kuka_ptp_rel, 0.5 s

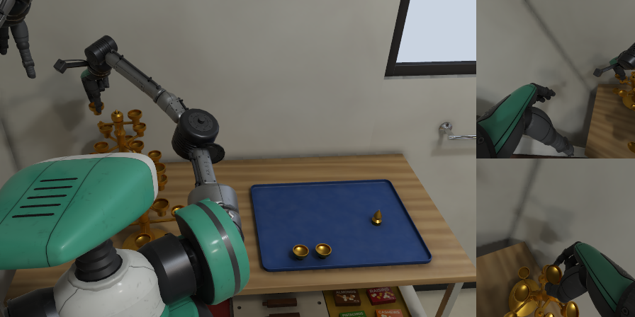R joints 118 25 -79 50 75 -80 24, 716 -198 319, -1 0 -100, 100 0 -1, 22, tips 15 22 124, 15 73 125, 6 45 62, -10 43 56, -22 42 51. L joints 156 -3 -81 41 83 -113 54, 479 -2 586, 11 3 -99, -95 -28 -12, 96, tips 15 12 123, 21 -106 124, 4 -106 125, -13 -107 122, -28 -104 102. Torso joints 188. Base. Camera -484 89 967, 68 -44 -58, -54 -84 1

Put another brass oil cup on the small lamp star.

R: PTP_REL {A1 -1.01, A2 0.21, A3 -0.17, A4 0.72, A5 -0.59, A6 0.83, A7 0.70}
R: GRIP(6.6)
L: PTP_REL {A1 -0.12, A2 0.23, A3 -0.01, A4 0.18, A5 0.00, A6 0.06, A7 -0.01}
